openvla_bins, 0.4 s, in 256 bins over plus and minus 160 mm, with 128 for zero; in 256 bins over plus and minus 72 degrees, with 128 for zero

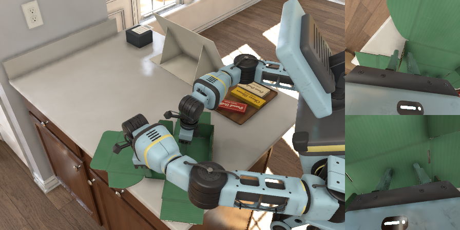R 47 125 1297, -10 73 67, 18 -65 74, 59. L -83 197 1161, 16 76 64, 13 -65 75, 23. Base. Camera 969, 0 -75 -66

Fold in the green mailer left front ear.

128 128 128 128 128 128 138 128 128 128 128 128 128 35 128 128 128
